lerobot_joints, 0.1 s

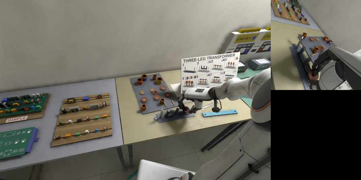R joints 22 13 119 31 62 -130, 526 -47 63, 0 0 -100, 51 86 0, 39, tips 21 35 177, 34 96 178, 9 96 178, -14 60 80, -31 60 73. Torso joints 445. Base. Camera 19 173 711, 67 15 -73, 22 -98 0
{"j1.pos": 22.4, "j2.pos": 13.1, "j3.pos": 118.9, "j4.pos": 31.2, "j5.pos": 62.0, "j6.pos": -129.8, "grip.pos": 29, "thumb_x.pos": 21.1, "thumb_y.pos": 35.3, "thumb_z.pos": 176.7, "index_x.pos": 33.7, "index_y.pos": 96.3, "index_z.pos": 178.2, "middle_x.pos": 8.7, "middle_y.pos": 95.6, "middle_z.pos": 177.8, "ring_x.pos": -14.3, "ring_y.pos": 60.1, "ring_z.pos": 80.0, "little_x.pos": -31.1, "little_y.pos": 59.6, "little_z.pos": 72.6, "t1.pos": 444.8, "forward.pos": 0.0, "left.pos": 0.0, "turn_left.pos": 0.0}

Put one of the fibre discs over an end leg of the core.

{"j1.pos": 22.5, "j2.pos": 15.0, "j3.pos": 119.7, "j4.pos": 33.6, "j5.pos": 59.8, "j6.pos": -131.9, "grip.pos": 18, "thumb_x.pos": 22.3, "thumb_y.pos": 49.7, "thumb_z.pos": 173.8, "index_x.pos": 32.6, "index_y.pos": 88.6, "index_z.pos": 176.3, "middle_x.pos": 8.6, "middle_y.pos": 90.8, "middle_z.pos": 176.2, "ring_x.pos": -14.7, "ring_y.pos": 60.5, "ring_z.pos": 79.9, "little_x.pos": -30.6, "little_y.pos": 59.5, "little_z.pos": 72.4, "t1.pos": 444.9, "forward.pos": 0.0, "left.pos": 0.0, "turn_left.pos": 0.0}
